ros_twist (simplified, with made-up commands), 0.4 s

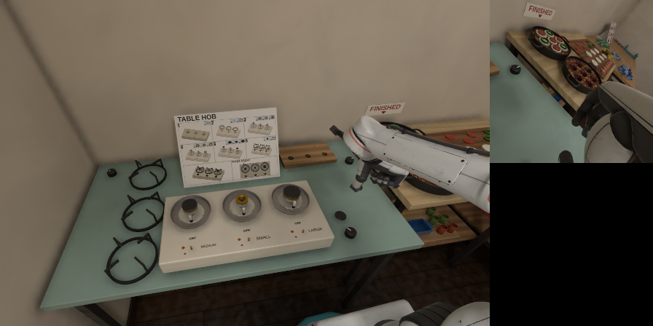R 476 -90 169, 0 -2 -100, 22 -98 2, 30, tips 22 31 161, 22 102 162, 9 62 104, -14 57 92, -30 55 83. Base. Camera 25 422 762, 73 -15 -67, -21 -98 0

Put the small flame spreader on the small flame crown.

twist: {linear: {x: 0.012, y: 0.098, z: -0.182}, angular: {x: -0.03, y: 0.00, z: 0.22}}
gripper: {position: 0.027}
thumb: {thumb_x: 0.002, thumb_y: 0.003, thumb_z: -0.007}
index: {index_x: 0.001, index_y: -0.002, index_z: -0.003}
middle: {middle_x: -0.001, middle_y: 0.000, middle_z: -0.004}
ring: {ring_x: 0.000, ring_y: 0.000, ring_z: -0.003}
little: {little_x: 0.000, little_y: 0.001, little_z: -0.005}
cmd_vel: {linear: {x: 0.000, y: 0.000}, angular: {z: 0.000}}
